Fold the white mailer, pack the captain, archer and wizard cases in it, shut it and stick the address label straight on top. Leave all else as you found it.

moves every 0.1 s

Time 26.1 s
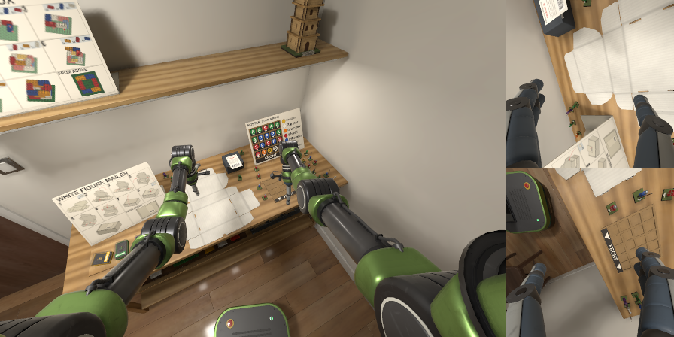C550 R541704388500600500491500600126t500425646i512574647m488574647e546618325 L428695399496588548508548412126t500575645i512426647m488426647e437632301 E495550

R500498497t500501500i500499500m500499500 L500499498t500499500i500501500m500501500
R498497498501492498500t500509500i500491500m500491500 L502499499500507504500t500491500i500509500m500509500
R496496501502480495500t500512500i500488500m500488500 L504500500501519511500t500488500i500512500m500512500
R492495504503466491500t500511500i500489500m500489500 L507501501502532518500t500489500i500511500m500511500
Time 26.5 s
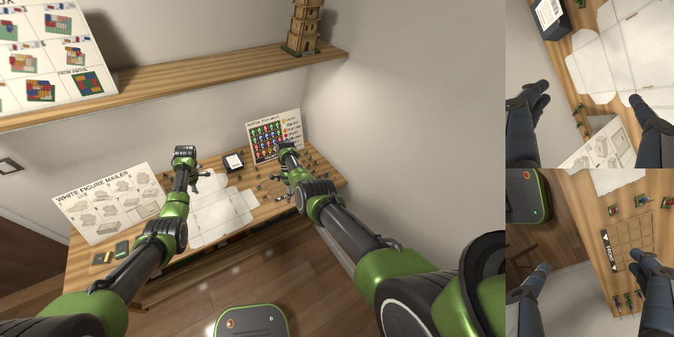C550 R540703389503600501476499597112t500435646i512564647m488564647e544618324 L429695400496587549492548413113t500566646i512436647m488436647e438633301 E495550

R488493507503456489500t500510499i500490499m500490499 L510501501502542523500t500489500i500511500m500511500
R484492509502450488500t500511500i500489500m500489500 L513501502501548525500t500489500i500511500m500511500
R483490511501448488500t500511500i500489500m500489500 L514501503500550525500t500489500i500511500m500511500
R482491513500447489500t500512500i500488500m500488500 L515502503499550525500t500489500i500511500m500511500
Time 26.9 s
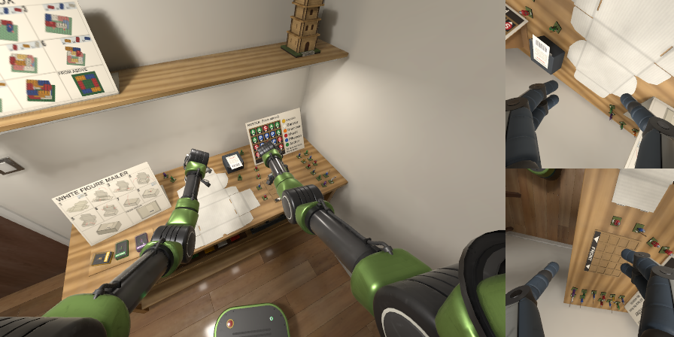C550 R535701394514599509425504565088t500447646i512552647m488552647e535621320 L433696401500586551432538437088t500553646i512448647m488448647e443636297 E495550

R482492514499447489500t500511500i500489500m500489500 L517503503498550524500t500489500i500511500m500511500
R482494514498447489500t500511500i500489500m500489500 L518505503498551524500t500489500i500511500m500511500
R482495514498447489500t500512500i500488500m500488500 L518505504498551524500t500489500i500511500m500511500
R483496514498447489500t500503500i500499500m500499500 L518506503499550525500t500489500i500511500m500511500
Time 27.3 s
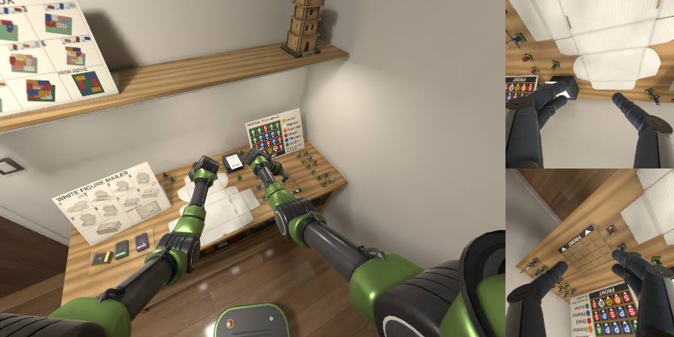C550 R528699400518597517402517505061t500460646i512539647m488539647e530628312 L440698403506588547401510493063t500541646i512460647m488460647e447640292 E495550

R484497514498447489500t500509499i500493499m500493499 L518505504500550525500t500492499i500507499m500507499
R485497514500447488500t500504500i500496500m500496500 L519505504501550526500t500497500i500503500m500503500
R485497514501447488500t500505500 L519504505502549527500t500493498i500506499m500506499
R487496512503453489500t500506499i500495500m500495500 L518503505504543524500t500483496i500513498m500513498
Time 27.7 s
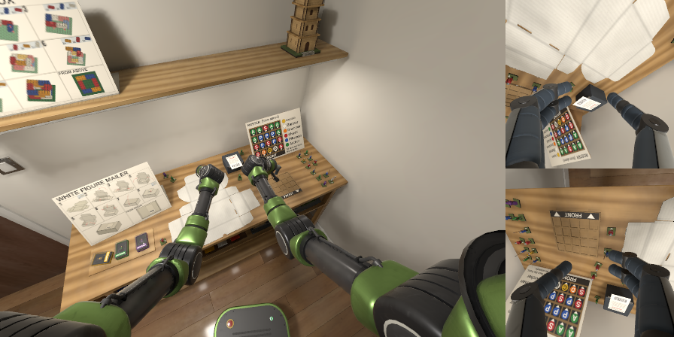C550 R523698406518595527423530444052t500465646i512535647m488535647e531637302 L446700405505590544417479552048t500533645i512467646m488467646e448644286 E495550

R489495510504462492500t500517496i500487498m500487498 L515502504505535519500t500494499i500504499m500504499
R493496506504475495500t500499500i500499500m500499500 L511500502504523512500t500504502i500498501m500498501
R497498503503487498500t500496501 L505500500503511506500t500510502
hold
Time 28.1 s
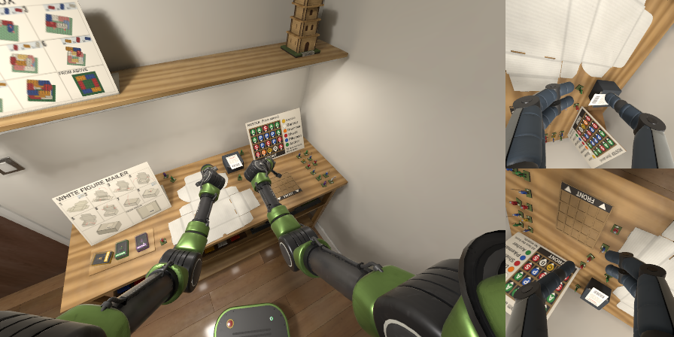C550 R520697409515593535445537425046t500468645i512531647m488531647e533642296 L450701407504589546438466570047t500532645i512468647m488468647e448646283 E495550

L500499499501501500500t500503500i500498500m500498500
L500499499
L500499499500500500500
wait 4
R500498498 L500498498
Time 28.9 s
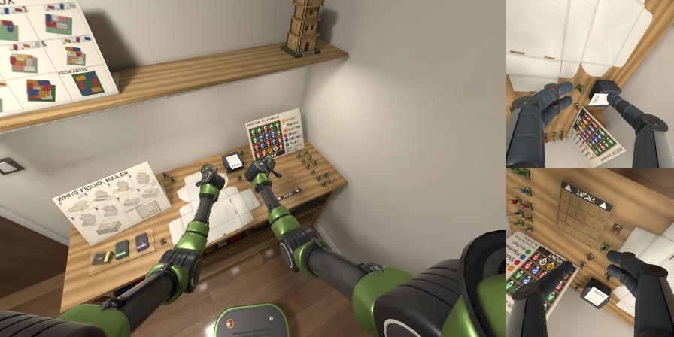C550 R520697409514592535445537425049t500466645i512533647m488533647e534642295 L450701407504588547438465571050t500534645i512467647m488467647e448646283 E495550

hold
hold
hold
B501500501
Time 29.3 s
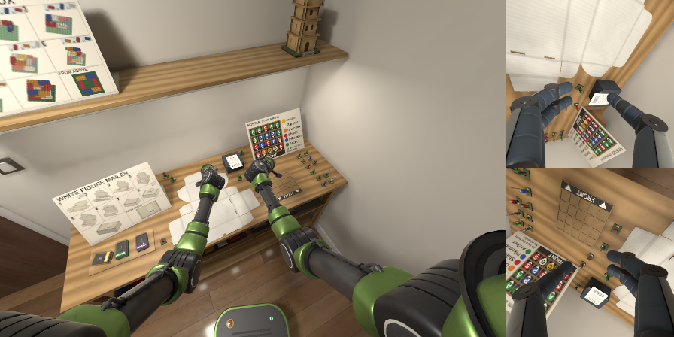C550 R520697409514592535445537425049t500466645i512533647m488533647e534643295 L450700406504588547438465570050t500534645i512467647m488467647e448646282 E495550

B506497510
B515491526
B525486542
B533483554
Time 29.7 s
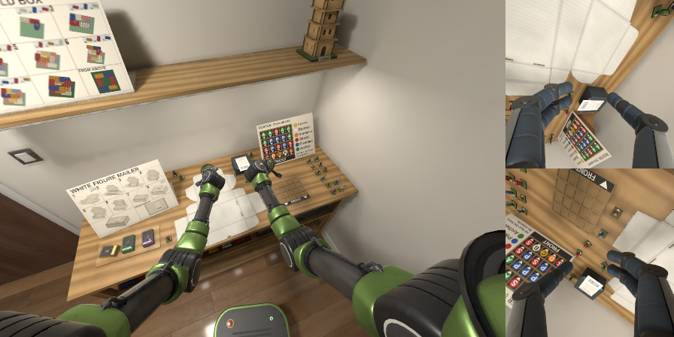C549 R520696410514592536445537426049t500466645i512533647m488533647e535642296 L450700408504588547438465570050t500534645i512467647m488467647e449646285 E495550

B538480562
L501501501 B540479566
R500499498 B539480565
B535482559
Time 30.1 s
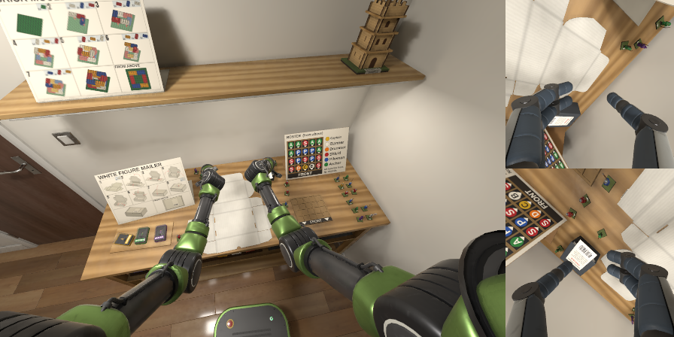C550 R520697408514593535444537425049t500466645i512533647m488533647e533642294 L449701406503589546438466571050t500534645i512467647m488467647e447646281 E495550

B529485549
B520489535
B510495518
hold
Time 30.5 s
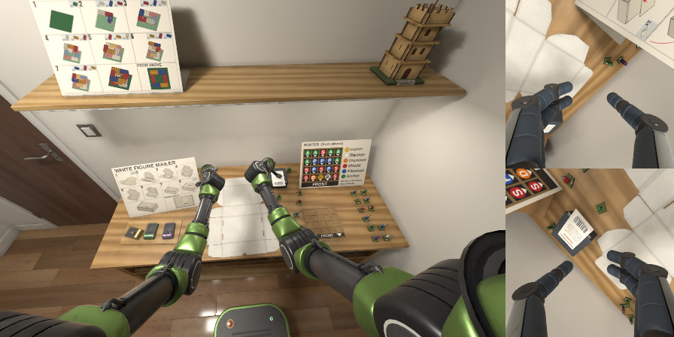C550 R520697407514593535445537425049t500466645i512533647m488533647e534643293 L450701405504589546438466571050t500534645i512467647m488467647e448646280 E495550

hold
hold
hold
hold
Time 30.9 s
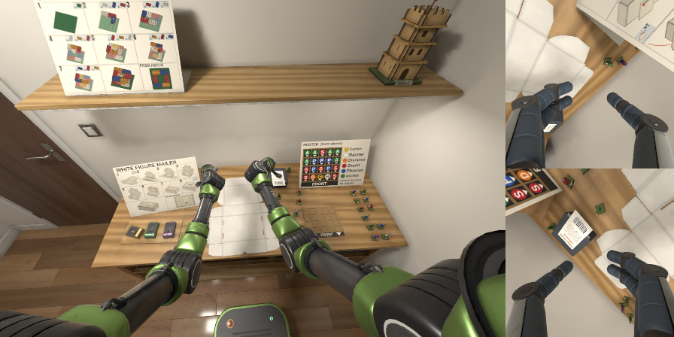C550 R520696409514592536445537426049t500466645i512533647m488533647e534643296 L450700407504588547438465570050t500534645i512467647m488467647e448646283 E495550

hold
hold
hold
hold
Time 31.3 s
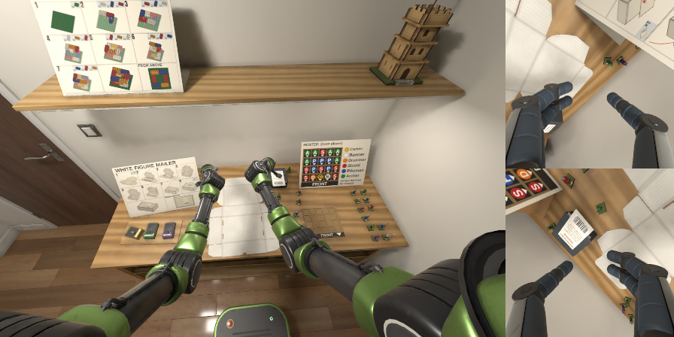C550 R520697408514592535445537425049t500466645i512533647m488533647e534643295 L450700406504588547438465571050t500534645i512467647m488467647e448646282 E495550

R500499498 L500499498
R500503499e499502503 L500503499e500503503
R500510500e499509503 L500510500e500509503
R501519500e499517502 L500519500e500517503
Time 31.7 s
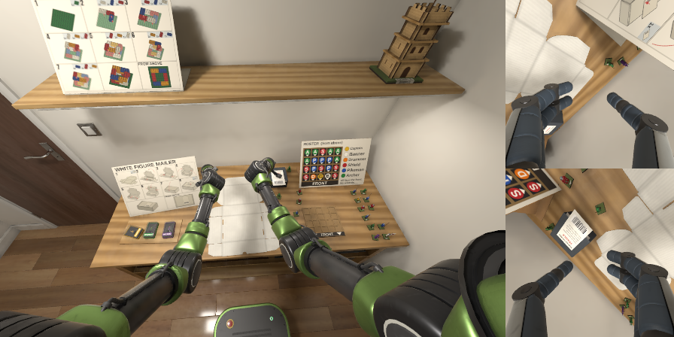C550 R520697409514592535445537425049t500466645i512533647m488533647e534642296 L450701406504588547438465570050t500534645i512467647m488467647e448645283 E495550

R501525499e499521503 L500526499e500521503
R501528499e499522503 L500528499e500523503
R500527498e499523503 L500527498e500523503
R500525498e499523503 L500525498e500523503
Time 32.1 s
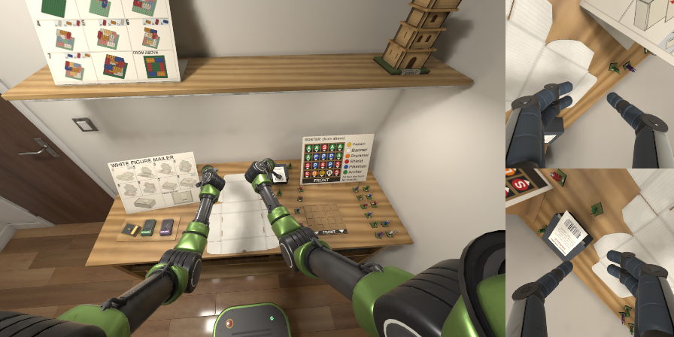C550 R520698409514592535444537426049t500466645i512533647m488533647e534641295 L450702406504588547438465571050t500534645i512467647m488467647e448645282 E495550

R500524499e499523502 L500523499e500523503
R500523499e499523503 L500523499e500523503
R500522499e499523502 L500522499e500523503
R500522499e499523502 L500522499e500523502
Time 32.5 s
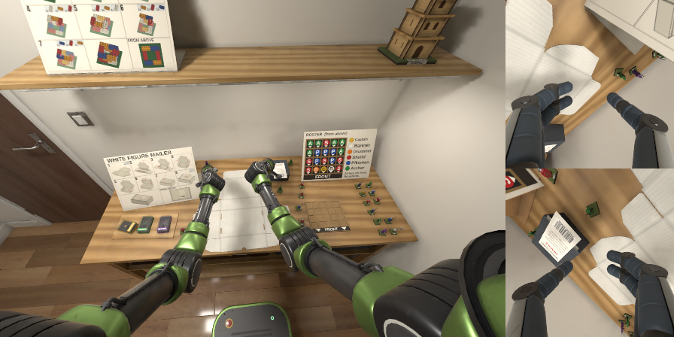C550 R520698409514592535445537426049t500466645i512533647m488533647e534641295 L450702406504588547438466570050t500534645i512467647m488467647e448645283 E495550

R500523499e499523502 L501523499e500523502
R500523499e499523502 L501523499e500523502
R500521499e500523502 L501521499e500523502
R501516499e500523501 L500515499e500523501
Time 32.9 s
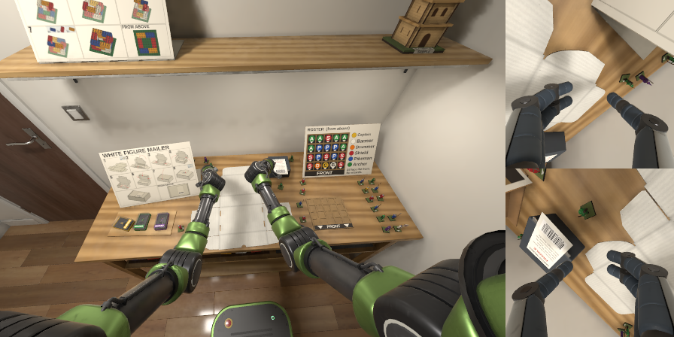C550 R520698409514592535445537425049t500466645i512533647m488533647e534641296 L450702406504588547438465570050t500534645i512467647m488467647e448645283 E495550

L500508499
hold
R500499498
R500500498
